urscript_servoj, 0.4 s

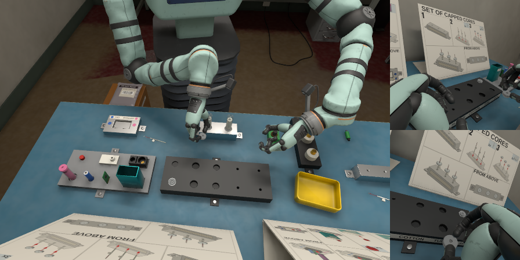R joints 27 2 -38 108 23 -130 131, 456 -35 86, 24 21 -95, 74 -67 4, 7, tips 14 24 90, 15 52 92, 6 37 56. L joints 49 53 -56 81 146 -50 2, 497 120 107, -42 -71 -56, -86 50 1, 16, tips 14 -19 90, 14 -59 92, 5 -36 62. Torso joints 289. Camera 818 -95 618, -59 7 -81, 12 99 -1
servoj([0.4778, 0.0292, -0.6613, 1.8918, 0.4094, -2.2745, 2.2928]) # right
rq_move(232) # right
set_thumb([0.014, 0.024, 0.090]) # right
set_index([0.015, 0.052, 0.092]) # right
set_middle([0.006, 0.037, 0.056]) # right
servoj([0.8546, 0.9236, -0.9839, 1.4153, 2.5455, -0.8715, 0.0269]) # left
rq_move(205) # left
set_thumb([0.014, -0.019, 0.090]) # left
set_index([0.014, -0.059, 0.092]) # left
set_middle([0.005, -0.036, 0.062]) # left
set_torso([0.289])

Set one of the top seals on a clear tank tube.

servoj([0.5401, -0.1430, -0.8125, 1.8444, 0.5237, -2.5771, 2.5827]) # right
rq_move(242) # right
set_thumb([0.014, 0.026, 0.089]) # right
set_index([0.015, 0.048, 0.090]) # right
servoj([0.8563, 0.9238, -0.9848, 1.4161, 2.5444, -0.8702, 0.0286]) # left
rq_move(204) # left
